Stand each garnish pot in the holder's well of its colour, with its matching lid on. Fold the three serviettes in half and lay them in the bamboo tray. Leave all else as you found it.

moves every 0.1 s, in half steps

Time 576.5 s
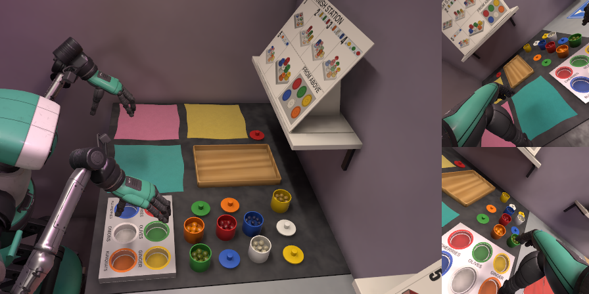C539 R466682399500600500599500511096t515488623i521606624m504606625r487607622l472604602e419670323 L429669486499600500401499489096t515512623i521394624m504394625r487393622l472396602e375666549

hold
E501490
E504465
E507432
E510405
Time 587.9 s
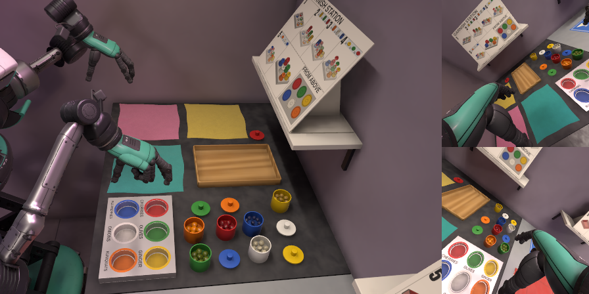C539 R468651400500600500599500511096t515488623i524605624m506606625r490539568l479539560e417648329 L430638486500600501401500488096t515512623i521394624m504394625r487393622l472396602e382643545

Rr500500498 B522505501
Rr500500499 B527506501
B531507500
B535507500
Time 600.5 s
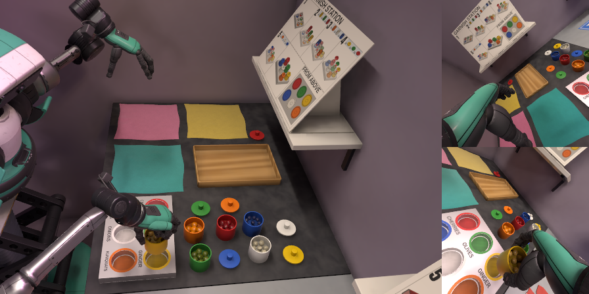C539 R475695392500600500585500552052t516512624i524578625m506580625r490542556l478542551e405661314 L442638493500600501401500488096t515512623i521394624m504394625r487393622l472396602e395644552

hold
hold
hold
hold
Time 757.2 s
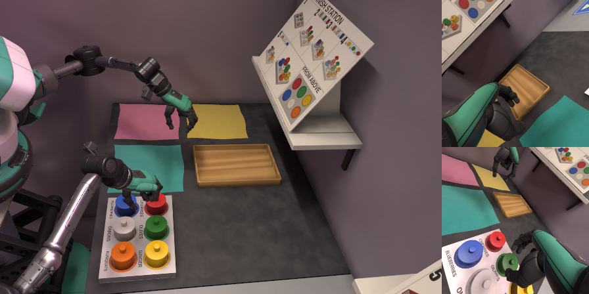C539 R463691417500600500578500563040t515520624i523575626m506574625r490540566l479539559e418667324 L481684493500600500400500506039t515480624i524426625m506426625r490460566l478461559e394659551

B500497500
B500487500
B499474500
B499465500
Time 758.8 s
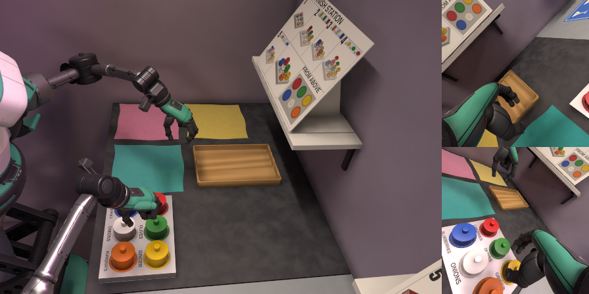C539 R464691402500600500578500563040t515520624i523575626m506575625r490540566l479539559e419667309 L482685479500600500400500510039t515480624i524426625m506426625r490460566l478461559e395659536

L478512521500522500500
L472516530500528500500
L470520533500532500500
L470520531500532500500
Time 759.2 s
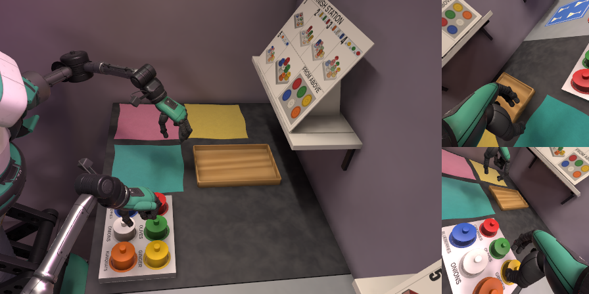C539 R464691402500600500578500563040t515520624i523575626m506575625r490540566l479539559e419667309 L476688485500600500404500530039t515480624i524426625m506426625r490460566l478461559e386660540

L472520527500532500500
L473520528500532500500
L472520530500532500500
L472522530501532503500
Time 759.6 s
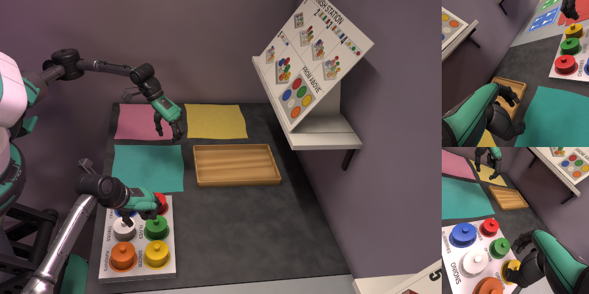C539 R464691402500600500578500563040t515520624i523575626m506575625r490540566l479539559e419667309 L471693491501600500414501551039t515480624i524426625m506426625r490460566l478461559e377660543

L473522528501532503500
L474524527500532500500
L474524527500532500500
L474524524500532500500
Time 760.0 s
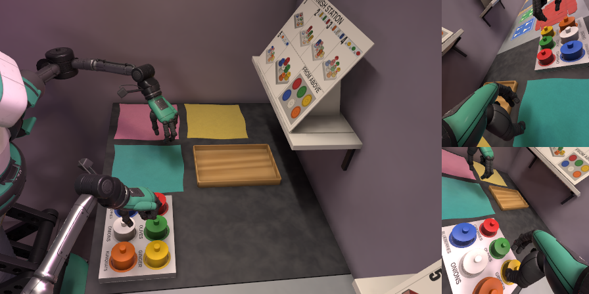C539 R464691402500600500578500563040t515520624i523575626m506575625r490540566l479539559e419667309 L465698497500600500428500569039t515480624i524426625m506426625r490460566l478461559e372660545

L474524524500532500500
L475524525502532501500
L475526525501532503500
L475528525501532503500
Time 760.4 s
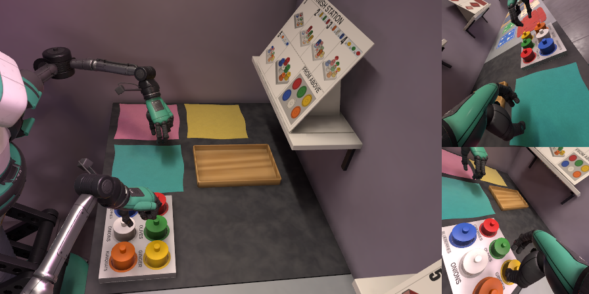C539 R464691402500600500578500563040t515520624i523575626m506575625r490540566l479539559e419667309 L460703502500600500446500584039t515480624i524426625m506426625r490460566l478461559e369661545

L475528525500532500500
L476528523500532500500
L476530523500532500500
L478530521501532503500
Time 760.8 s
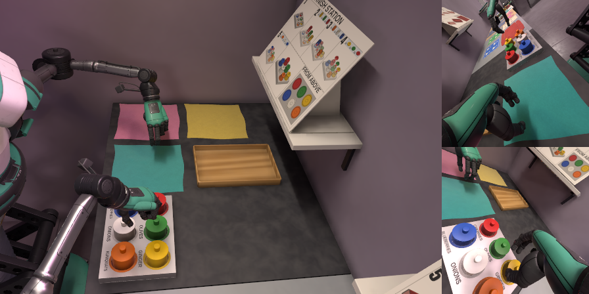C539 R464691402500600500578500563040t515520624i523575626m506575625r490540566l479539559e419667309 L455709507501600500466501594039t515480624i524426625m506426625r490460566l478461559e368661545

L479532522501532503500
L480530521500530500500
L483524516500526500500
L487516511502518501500
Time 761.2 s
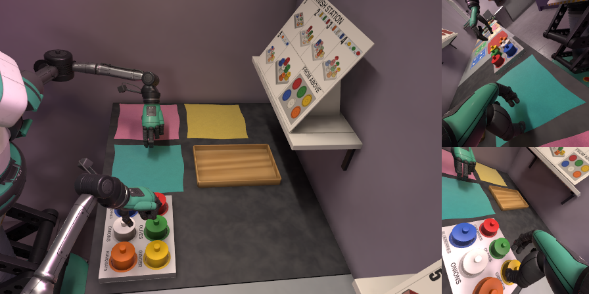C539 R464691402500600500578500563040t515520624i523575626m506575625r490540566l479539559e419667309 L452715511500600499486501599039t515480624i524426625m506426625r490460566l478461559e369663545

L494508506
L499502502500502500500
L500500500
hold
L498502499
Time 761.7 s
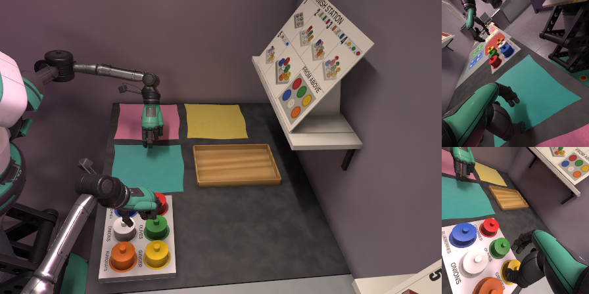C539 R464691402500600500578500563040t515520624i523575626m506575625r490540566l479539559e419667309 L451716511500600500488500599039t515480624i524426625m506426625r490460566l478461559e369663545

L499512497
L499524495
L499528495
L499526497
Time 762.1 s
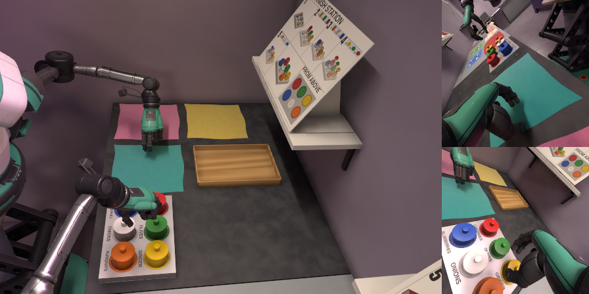C539 R464691402500600500578500563040t515520624i523575626m506575625r490540566l479539559e419667309 L451720510500600500488500599039t515480624i524426625m506426625r490460566l478461559e369664545

L498520499
L498514499
L500506500
L500502500
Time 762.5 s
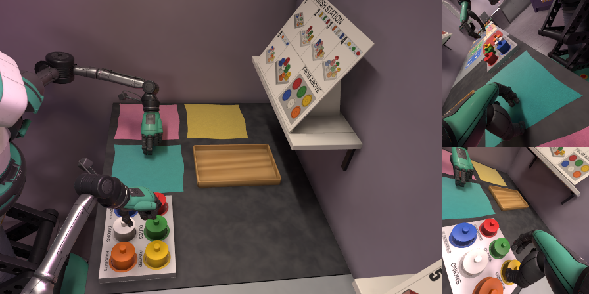C539 R464691402500600500578500563040t515520624i523575626m506575625r490540566l479539559e419667309 L451723510500600500488500599039t515480624i524426625m506426625r490460566l478461559e369665545

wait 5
L501498498
hold
hold
hold
L498500499
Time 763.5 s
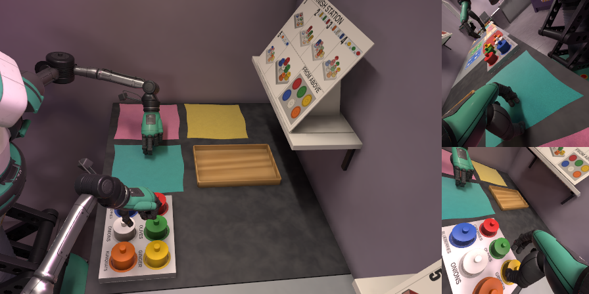C539 R464691402500600500578500563040t515520624i523575626m506575625r490540566l479539559e419667309 L451723510500600500488500599039t515480624i524426625m506426625r490460566l478461559e370665545

L498502499
hold
hold
L500500500
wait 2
L500502500
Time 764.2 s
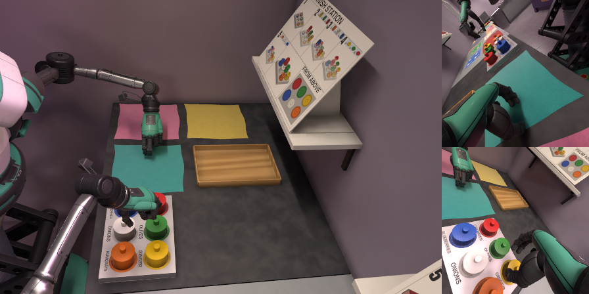C539 R464691402500600500578500563040t515520624i523575626m506575625r490540566l479539559e419667309 L451723510500600500488500599039t515480624i524426625m506426625r490460566l478461559e370665545

hold
L500502500
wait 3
L500502500
hold
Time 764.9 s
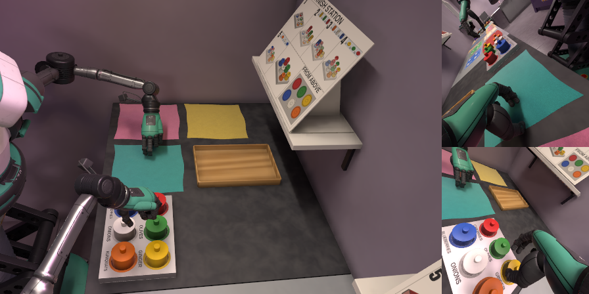C539 R464691402500600500578500563040t515520624i523575626m506575625r490540566l479539559e419667309 L451724510500600500488500599039t515480624i524426625m506426625r490460566l478461559e370665545

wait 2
Lt500498500i500499500
Lt501490499i500503500m500504499r500500499l500500499
Lt501482496i499507499m500507498r500500497l501500497
Lt502479495i499510499m500510498
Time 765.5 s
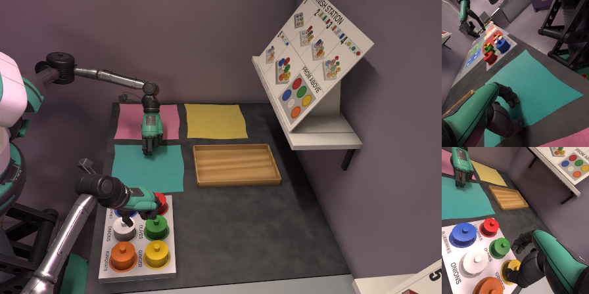C539 R464691402500600500578500563040t515520624i523575626m506575625r490540566l479539559e419667309 L451724510500600499488500599022t516468622i523430624m506431624r490460564l479461558e370665545

Lt501484495i499510498m500509498r500500497
Lt501491498i500507499r500500497l500500498
L498500499t498514505i501497502m500497503r500500503l500500503
Lm500495503r500499504l500501502
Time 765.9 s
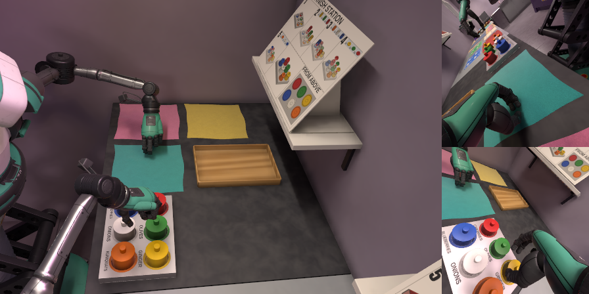C539 R464691402500600500578500563040t515520624i523575626m506575625r490540566l479539559e419667309 L451724510500600500488500599013t516464622i523437624m506435624r490460564l479461557e370665545

Lt499511503m500496502r500500504l500500503
Lt500504501i501498501m500500501
Lt500500501i500501500m500503500
Lt500496500m500502500
L499502502t501487497i499505499m500505498r500500498l500500498
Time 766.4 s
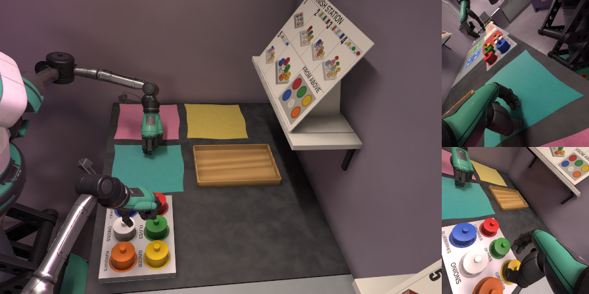C539 R464691402500600500578500563040t515520624i523575626m506575625r490540566l479539559e419667309 L451724510500600500488500599020t515470625i524436625m506435625r490460566l479461559e370665545

Lt502482494i499508498m500507497r500500497
Lt500500501i500501500m500502500r500499500l500500501
Lt499504501m500499501
Lt499500500i500501500m500501500r500499499l500500499
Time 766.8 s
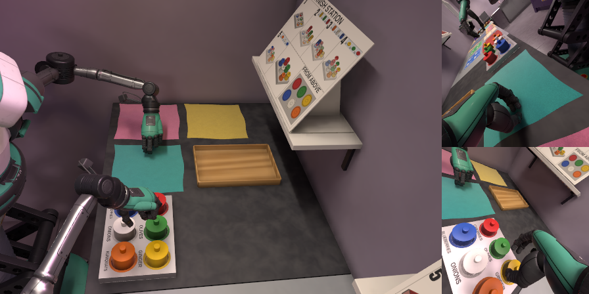C539 R464691402500600500578500563040t515520624i523575626m506575625r490540566l479539559e419667309 L451724510500600499488500599007t516462623i523440624m506439624r490460565l479461559e370665545

L500500500t499504501i501500501m500502501r500500501l500500501
Lt500497499m500502499r499500500l501500500
Lt501490497i499504499m500504498r500500498l501500498
Lt500502502i500500501m500501501r500500501l500500501
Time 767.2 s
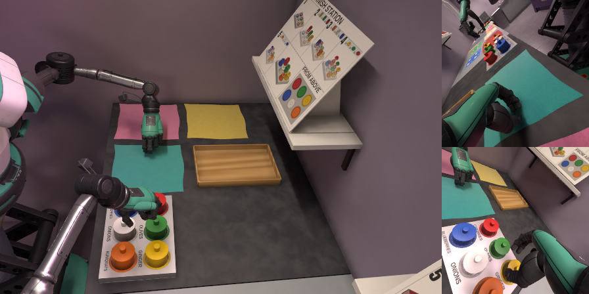C539 R464691402500600500578500563040t515520624i523575626m506575625r490540566l479539559e419667309 L451724510500600499488501599003t515459622i523441625m506442623r490459565l479461559e370665545

Lt500504501i500499500m500498501l500500501
Lt500499500i500503499m500501500r499500500l500500501
Lt500501500i501499500m500499500r500500501l500500501
Lt501494498i500503499m500504499r500500499l500500499
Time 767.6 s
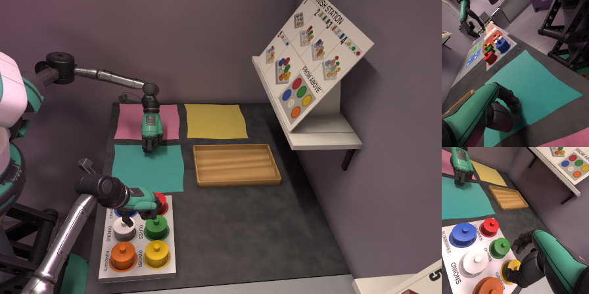C539 R464691402500600500578500563040t515520624i523575626m506575625r490540566l479539559e419667309 L451724510500600499488501599002t515459623i523443624m506442624r490460565l479461559e370665545

Lt501488496i499506498m500506498r500500497l501500497
Lt502483493i498508497m499508496r500500497l501500497
Lt501487495i499506498m499506497r500500497l501499497
Lt499507504i501500502m500500503r500500503l500500503
